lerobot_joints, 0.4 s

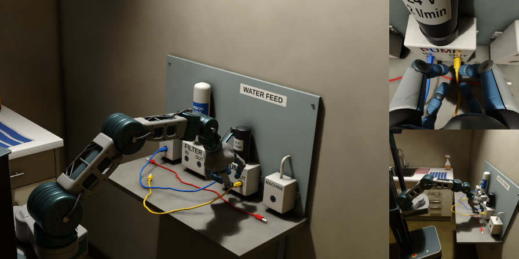R joints 121 -97 43 61 -6 43 132, 562 -378 949, 53 -15 -84, -76 -52 -39, 36, tips 0 -28 157, 26 0 157, 0 28 157, -28 0 157. Torso joints 525. Base. Camera -915 -981 1698, 84 42 -34, 46 -89 4
{"j1.pos": 121.4, "j2.pos": -96.9, "j3.pos": 43.1, "j4.pos": 61.1, "j5.pos": -6.2, "j6.pos": 42.6, "j7.pos": 132.1, "grip.pos": 23, "thumb_x.pos": 0.0, "thumb_y.pos": -27.5, "thumb_z.pos": 157.1, "index_x.pos": 26.5, "index_y.pos": 0.0, "index_z.pos": 157.0, "middle_x.pos": 0.0, "middle_y.pos": 27.7, "middle_z.pos": 157.0, "ring_x.pos": -27.9, "ring_y.pos": 0.0, "ring_z.pos": 157.0, "t1.pos": 524.7, "forward.pos": 0.0, "left.pos": 0.0, "turn_left.pos": 0.0}

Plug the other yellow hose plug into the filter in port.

{"j1.pos": 131.4, "j2.pos": -109.9, "j3.pos": 34.2, "j4.pos": 70.4, "j5.pos": -16.3, "j6.pos": 40.5, "j7.pos": 128.0, "grip.pos": 25, "thumb_x.pos": 0.0, "thumb_y.pos": -28.4, "thumb_z.pos": 157.0, "index_x.pos": 29.5, "index_y.pos": 0.0, "index_z.pos": 157.9, "middle_x.pos": 0.0, "middle_y.pos": 29.3, "middle_z.pos": 156.8, "ring_x.pos": -28.9, "ring_y.pos": 0.0, "ring_z.pos": 156.9, "t1.pos": 524.9, "forward.pos": 0.0, "left.pos": 0.0, "turn_left.pos": 0.0}
